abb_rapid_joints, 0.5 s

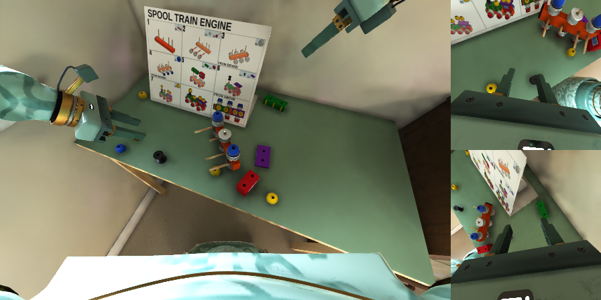R joints 110 53 -67 102 -117 102 -26, 592 -212 274, 35 36 -86, 71 -71 -1, 58. L joints 132 79 -122 130 -95 54 -31, 474 237 123, 29 -52 -80, -88 -48 0, 45. Torso joints 172. Base. Camera 213 -1 447, 51 -1 -86, -1 -100 0
T_ROB_R: MoveAbsJ [110.2,52.5,-67.2,101.9,-116.6,101.7,-25.5], vmax, fine, tool0;
T_ROB_R: g_MoveTo 58.4;
T_ROB_L: MoveAbsJ [132.4,79.0,-121.7,129.5,-94.9,54.1,-30.7], vmax, fine, tool0;
T_ROB_L: g_MoveTo 45.1;
Set_torso [172.3];
Set_base [0.0,0.0,0.0];

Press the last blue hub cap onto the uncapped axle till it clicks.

T_ROB_R: MoveAbsJ [110.2,52.5,-67.2,101.9,-116.7,101.7,-25.5], vmax, fine, tool0;
T_ROB_L: MoveAbsJ [126.7,89.6,-124.0,127.8,-115.8,55.3,-10.3], vmax, fine, tool0;
T_ROB_L: g_MoveTo 49.1;
